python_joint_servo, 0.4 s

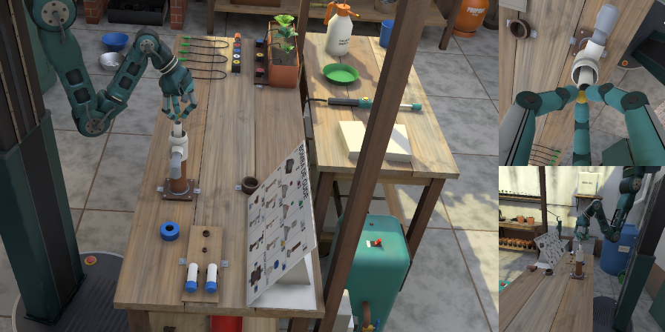R joints -42 3 143 -21 -108 -157, 325 178 319, 3 7 -100, -99 -11 -4, 11, tips 0 -14 152, 12 7 151, -12 7 152. Torso joints 832. Base. Camera 815 -1048 1253, -16 74 -65, 96 27 7
arm.servo_j([-0.737, 0.055, 2.505, -0.373, -1.878, -2.733])
arm.gripper.move(0.011)
arm.move_thumb(0.000, -0.014, 0.152)
arm.move_index(0.012, 0.007, 0.151)
arm.move_middle(-0.012, 0.007, 0.152)
torso.move(0.832)
base.move(0.000, 0.000, 0.000)

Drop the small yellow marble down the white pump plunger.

arm.servo_j([-0.774, 0.060, 2.471, -0.332, -1.884, -2.844])
arm.gripper.move(0.000)
arm.move_thumb(0.000, -0.009, 0.149)
arm.move_index(0.006, 0.003, 0.148)
arm.move_middle(-0.005, 0.002, 0.148)
